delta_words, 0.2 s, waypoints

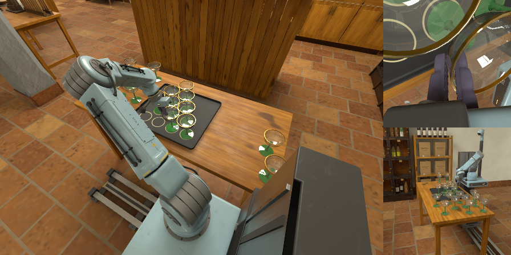R -143 603 606, 35 92 -20, 81 -40 -43, 8. Base. Camera 706, 0 76 64, 100 0 0

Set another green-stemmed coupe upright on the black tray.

R down 6 tipaway 0 close 8
